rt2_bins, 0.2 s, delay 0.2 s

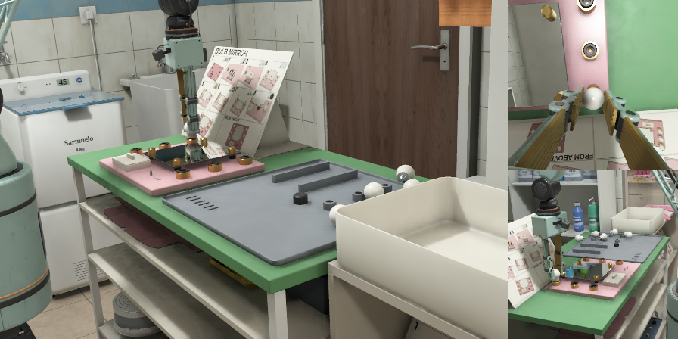R 599 23 78, 1 0 -100, 21 98 0, 37. Base. Camera -170 -1557 430, 50 82 -27, 84 -54 -7

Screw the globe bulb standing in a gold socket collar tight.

0 128 128 128 128 128 64 215 128 128 128
